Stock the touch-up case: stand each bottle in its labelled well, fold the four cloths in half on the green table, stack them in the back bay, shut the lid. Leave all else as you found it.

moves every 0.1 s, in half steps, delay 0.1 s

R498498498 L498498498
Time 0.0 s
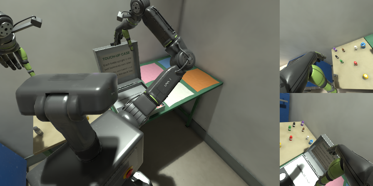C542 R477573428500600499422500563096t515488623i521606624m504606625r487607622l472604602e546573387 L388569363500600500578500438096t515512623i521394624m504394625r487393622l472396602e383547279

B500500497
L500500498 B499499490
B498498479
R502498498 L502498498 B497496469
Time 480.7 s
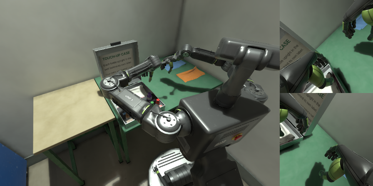C542 R550642477492600500427494568051t515514624i521580625m504580625r487580622l472582610e644609440 L514643452498600505535505407051t515486624i521420625m504420625r488420621l472418609e465602377

R542506575503496492500 L555506562500492494500
R532506578505496492500 L547506567500492494500
R524508578505496492500 L541508565499492492500
R520508575503496492500 L537508559501492492500
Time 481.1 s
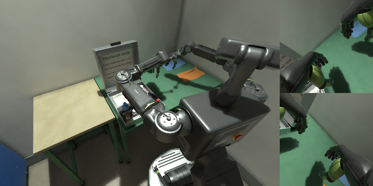C542 R560644494497600501425497567052t515513624i521580625m504580625r487581622l472583610e645609440 L527645467501600503540503408053t515487624i521420625m504419625r488419621l472417609e480603390

R515506563503498492500 L530506552502494494500
R512504547504498494500 L523502538502496496500
R506500532504498496500 L514502525500496498500
R503498516 L507500512
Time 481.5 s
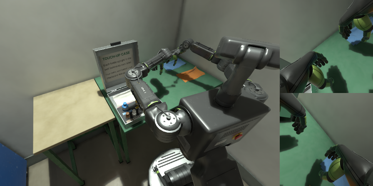C542 R564646509502600503424500565052t515513624i521580625m504580625r487581622l472583610e636609441 L534646479506600503544500410053t515487624i521420625m504419625r488419621l472417609e491605397

hold
hold
hold
hold
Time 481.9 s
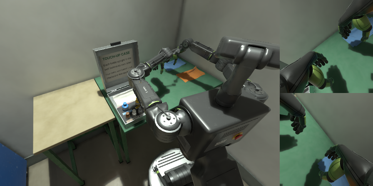C542 R565646511503600504423500564052t515513624i521580625m504580625r487581622l472583610e635609441 L535647480506600503545500411053t515487624i521420625m504419625r488419621l472417609e494605398

hold
R498498496 L498498498
R496496496 L496498496
R496496496 L496498496
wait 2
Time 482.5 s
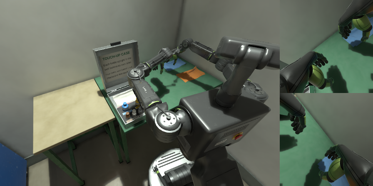C542 R565646511503600504424500564052t515513624i521580625m504580625r487581622l472583610e634609441 L535647480506600503545500411053t515487624i521420625m504419625r488419621l472417609e493605398

B500500499
B501500491
B504500475
B507499458
B509499446
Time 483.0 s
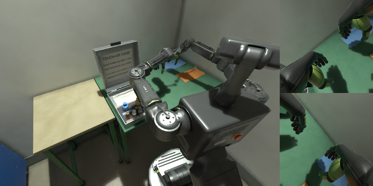C542 R570646512503600504426500567052t515513624i521580625m504580625r487581622l472583610e638609440 L539647482506600503542500409053t515487624i521420625m504419625r488419621l472417609e495605401

B510499439
R500498496 B510499436
B510498439
B509499448
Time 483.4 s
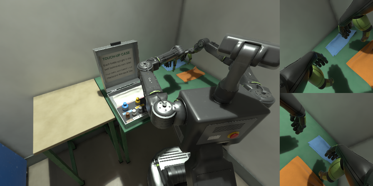C542 R602646515504600503439500579052t515513624i521580625m504580625r487581622l472583610e655609432 L566647491506600501525500403053t515487624i521420625m504419625r488419621l472417609e508605419

B506499462
B503499478
hold
hold
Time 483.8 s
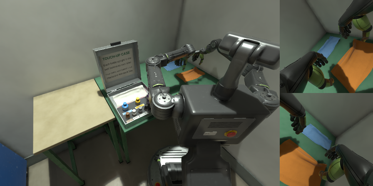C542 R623646514504600503449500586052t515513624i521580625m504580625r487581622l472583610e666609425 L585647495506600501513500401053t515487624i521420625m504419625r488419621l472417609e519605430

hold
hold
hold
hold
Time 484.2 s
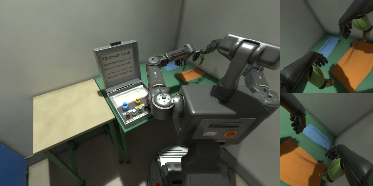C542 R623646514504600503449500586052t515513624i521580625m504580625r487581622l472583610e666609425 L585647494506600501513500401053t515487624i521420625m504419625r488419621l472417609e519605430

hold
hold
R500506506t500501500i500499500m500499500r500499500l500499500 L500506504
R503518516i500500501m501500500r500497500l500497500 L505518512
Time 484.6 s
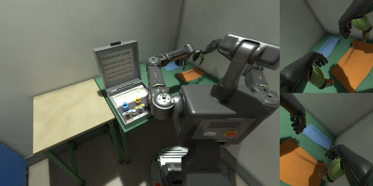C542 R623646514504600503449500586052t515513624i521580625m504580625r487581622l472583610e666609425 L585647495506600501513500401053t515487624i521420625m504419625r488419621l472417609e519605430

R504530524t500506500i500498500m500499500 L509530519
R504536530t500504500i500496500m500496500r500496500l500497500 L512534523
R504536530t500504500i500498499m500499500 L512534523500500498500
R504536526500500498500t500501500i500497500m500497500l500498500 L512534521
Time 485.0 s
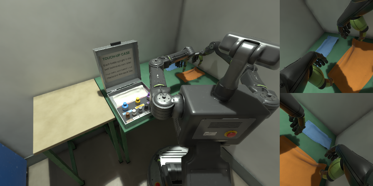C542 R624654520504600502449500586046t515517624i521577625m504578625r487577622l472579610e660611427 L588654499506600500513500401053t515487624i521420625m504419625r488419621l472417609e523608430

R501534516t500503500m501500500 L507532514
R501530508t499500500m500498500 L502532506
R500528502t500503500i500499500m500499500 L500528502
R498528498t500499500 L498528498
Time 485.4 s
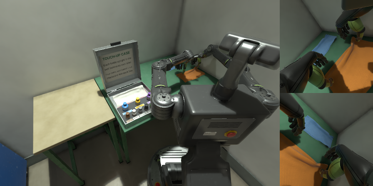C542 R625661524505600502449501586042t515519624i521576625m504577625r487576622l472578610e652614429 L589662503507600500513499401053t515487624i521420625m504419625r488419621l472417609e528613430

R498526496 L498526498
R498520496 L498522498
R498514496 L498516498
R498508496 L498508498
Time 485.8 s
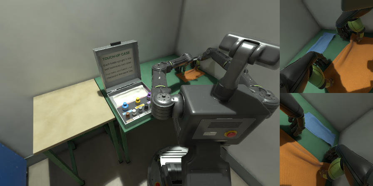C542 R625667524505600502449501586043t515518624i521575625m504576625r487576622l472578610e651617429 L589668503507600500513499401053t515487624i521420625m504419625r488419621l472417609e528616430

R500506496 L500506498
R500506496 L500506498
L498504498500498500500
hold
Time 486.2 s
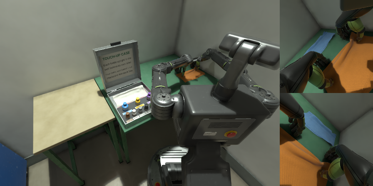C542 R625668524505600502449500586042t515519624i521575625m504576625r487576622l472578610e651618429 L589669503507600501513500401053t515487624i521420625m504419625r488419621l472417609e528617430

Rt500499501
hold
Rr500496500l500497500 L498502496t501499500i500501500r500503500l500503500
R502504496t500504500i500497500m500499500r500494500l500494500 Lt501494500i500503500m500501500r500506500l500506500
R502506494t500502500i500498500m500497500r500498500l500498500 L498502494t501491500i500504500m500502500l500505500
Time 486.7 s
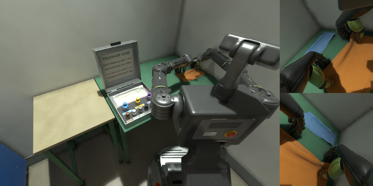C542 R625668524505600502449501586042t515519625i521575625m504576625r487574622l472576610e650618429 L589669503507600501513500401052t515487624i521420625m504419625r488420621l472419609e529617430

R503506492t500504499m500499500r500497500l500497500 L499502492t501489499i500505500m500503500
R503504492t500502500i500498500m500497500r500501500l500501500 Lt501493499m500504500r500502500l500502500
R504504494t501503500m500501500r500497500l500497500 L498502494t501491499i500505500m500505500r500503500l500503500
R502504494t500501500i500498500m500496500r501500500l501500500 L497502492t499503500i500501500r500499500l501500500e496496500
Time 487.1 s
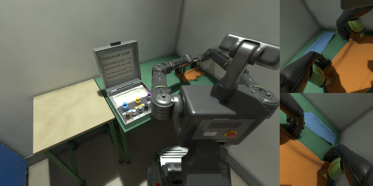C542 R626668523505600502449501586036t515522624i521572625m504574625r487572622l472574610e652619429 L590669502507600501514500401040t516477624i521425625m504420625r488425621l472423609e528617430

R501504492t500502500m500499500r500496500l501496500 L499502492t499505501r500499500l500499500
R503504492t500506499i500497500m500498500 L499502492t499500500i500501500m500501500r500503500l500503500
R503504492t501510498i500494499m500498500 L499502492t500493500i500504500m500502500
R501504492r500498500l500498500 L499502492t501489498i499507499
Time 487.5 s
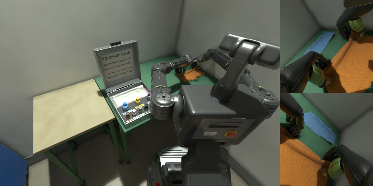C542 R626668522505600502449501586030t515526624i521571625m504572625r487568622l473570610e654619428 L589669501507600501514500401038t515478624i521427625m504422625r488427621l472425609e527616430

R501504492t501507499i500494499m500497500r500498500l500498500 L499502492m500504499
R503502492t500504499i500495499r500497500l500497500 L499502490t501493498i500505499m500505499r500502500l500502500
R503502492t500503500m500497500 L499502490m500505500
R503502492t500503500i500495500r500498500l500498500 L499500492t500497500r500502500l500502500
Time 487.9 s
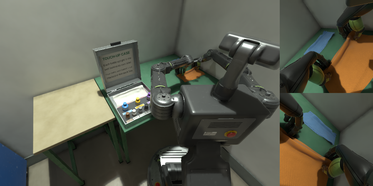C542 R627669522505600503449500586018t516535622i521566624m504569625r487565622l473567610e657619428 L590669500507600501514500401024t516467622i521433624m504424624r488430621l472428609e527617430

R503502492i500496500r500498500l500498500 L499500492i500502500m500503500r500502500l500502500
R503502492t500502500i500496500m500498500r500498500l500498500 L499502492t500498500m500504500
R503502490t500503500i500494499m500497500r500497500l500497500 L499502492t500498500i500502500m500504500r500502500l500502500
R503502490 L499500492t500498500i500502500m500504500r500502500l500502500
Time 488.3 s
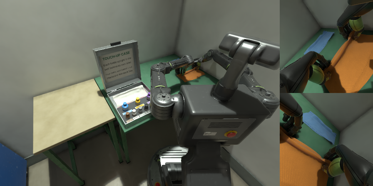C542 R627669521505600503449500586013t516537622i521564625m504566625r487563622l473565610e658620427 L590669499507600501514500401020t516465622i521435624m504425625r488432621l472430609e526617430

R503502492t500503499i500495499m500497499r500497500l500497500 L499502492i500502500m500505500
R503502492t500503499i500495499m500497499r500497500l500497500 L499502492t500498500i500502500m500505500r500502500l500502500
R503502492 L499502492i500502500r500502500l500502500
R503502492 L499502490t500498500i500502500
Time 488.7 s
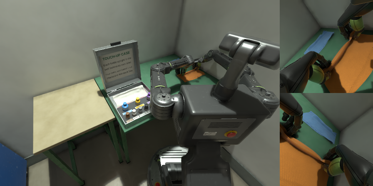C542 R628669520505600503449500586006t516541621i521560624m504563624r487560622l473561610e660620426 L590669498507600501514500401016t516463622i521437624m504428625r488435621l472432609e526617430

R503500492t500501500m500499500r500499500 Lt499497499i500503499m500504499r500502500l500502500
R503500492l500499500 L497502492r500502500l500502500
R501500492t500501500i500497499 L497502492m500504499
Rt500501500m500499500r500499500 L497500492m500502500
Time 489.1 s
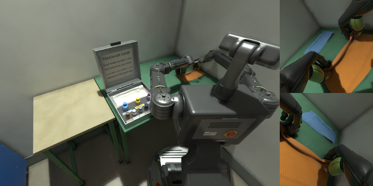C542 R628669519505600502449500586004t516542621i521559624m504561624r487558622l472560610e662620426 L590669497507600501514500401011t516461621i521439624m504431624r488437621l472435609e525617430

R500500494 L499500492t500499500
Rt500501500i500497500l500499500
Rm500499500r500499500 Li500502500
Rt500502500 Lt500499500m500502500r500501500l501501500
Ri500497499m500499500r500499500l500499500 L498500496
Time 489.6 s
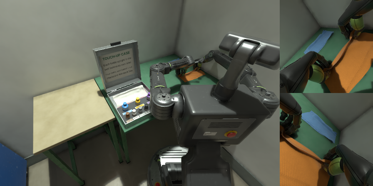C542 R628669518505600502449500586003t516542622i521558624m504560624r487557622l472559610e662620425 L590669496507600501514500401009t516460621i521439624m504432624r488437621l472435609e525617430

Ri500496499m500499500r500499500 Li500502500
Rt500503499m500498500r500499500l500499500 L498500496t500498500m500502500r500501500l500501500
Rr500499500l500499500 Li499503500
Rr500499500 Lr500502500l500501500
Ri500496499r500499500l500499500 Lt500498500i500503499m500502500l500502500
Li500504499m500502500r500502500
Lt500497499m500502500l500502500
Ri500495499m500499500
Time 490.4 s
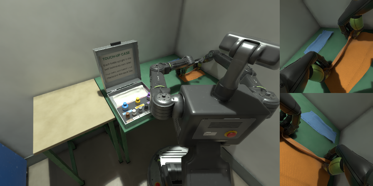C542 R628669519505600502449500586000t516543622i521558625m504559624r487555622l472557610e662620425 L590669496507600501514500401005t516458622i521441625m504435624r488440621l473439609e525617430

Li500504499m500502500r500501500l500501500
Rm500498500r500499500l500499500
Rt500503499 Lr500501500
Rt500504499 Lt500497499r500501500
Rr500499500
Rm500498499l500499500
Ri500495498 Ll500501500
R500498496 L498496498
R500496498 L498494498
R500492498 L498490498i500504499
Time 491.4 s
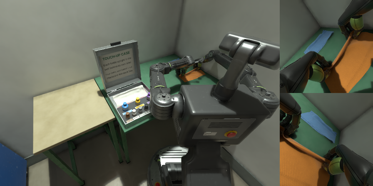C542 R628669518505600502449501586000t516543622i521557625m504558625r487554622l472555610e662620425 L590669496507600500514499401004t516458622i521441625m504437624r488442621l472440609e525617430

R500488498 L498488496
R500484496 L498486496m500501500r500501500
R498484494e504490498 L500484496i499504499
R498482494e504486500 L500482494
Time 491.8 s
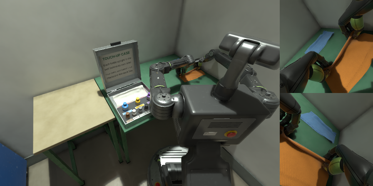C542 R629667518505600502449501586000t516543622i522557625m504558625r487554622l472555610e663619425 L590667496507600500514499401003t516457621i521442625m504437624r488442621l472441609e524616430

R498480494 L499482492
R497480492 L498482494t500497499
R499478492 L498482494
R500478494 L498480494
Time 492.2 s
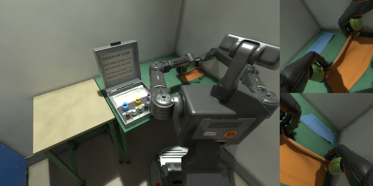C542 R629663517505600502449501586000t516543622i522557625m504558625r487554622l472555610e664617425 L590664495507600500514499401002t516458622i521443625m504438624r488443621l472441609e524614430

R500480494 L498480494l500501500
R497482492 L497480492
R497482492 L497482492e498488500
R498486496 Le500492500
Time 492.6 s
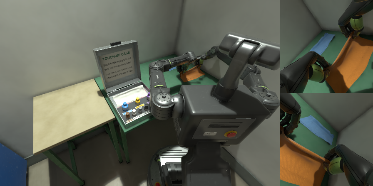C542 R629660516505600502449501586000t516543622i522557625m504558625r487554622l472555610e666615424 L590660494507600500514499401002t516458622i521443625m504438624r488443621l472441609e523613430

L498496498
hold
hold
hold
R495484492 L496484494
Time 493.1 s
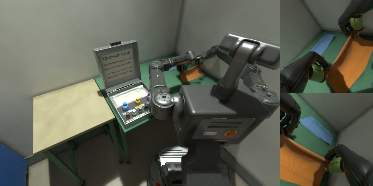C542 R629659516505600502449501586000t516543622i522557625m504558625r487554622l472555610e666615424 L590659494507600500514499401002t516458622i521443625m504438624r488443621l472442609e523612430

R493470488 L493470490
R493460486 L491460485
R491454485 L491454483
R489450483 L489452485
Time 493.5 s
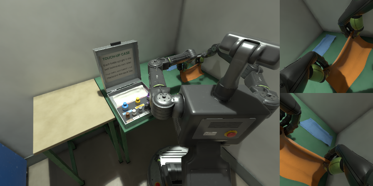C542 R628654515505600502449501586000t516543622i522557625m504558625r487554622l472555610e667613424 L589654492507600500514500401002t516458622i521443625m504438624r488443621l472442609e521609430

R489452483 L489452485e490470499
R487454481 L487454481
R482454479 L483454481
R476456478 L474458480
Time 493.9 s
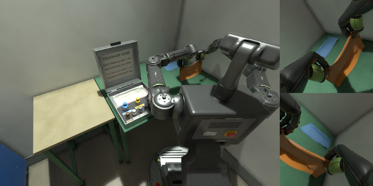C542 R626644511505600502449501586000t516543622i522557625m504558625r487554622l472555610e669608423 L587644489507600501514500401002t516457622i521443625m504438624r488443621l472442609e518603430

R470460476 L468462476
R462466471 L458466475
R453472465e498482500 L452470472
R447480464 L446478470500502500500
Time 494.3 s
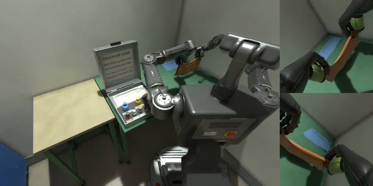C542 R619635506505600502449501586000t516543622i522557625m504558625r487554622l472555610e670605423 L580636485507600501514500401002t516457622i521443625m504438624r488443621l472442609e511600429

R445484464 L442486470
R443488464 L442490470
R443488464 L442490470e446494480
R443488464 L442490470
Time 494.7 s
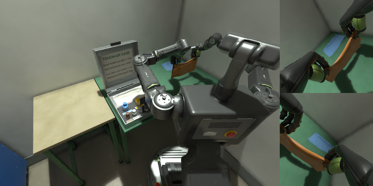C542 R608632499505600502449500586000t516543622i522557625m504558625r487554622l472555610e668602423 L568633478507600501513500401002t516457622i520443625m504438624r488443621l472442609e498600426

R445488464 L442488470
R447490464 L442490472
R445492462 L442492472
R445492464e477486508 L442492470
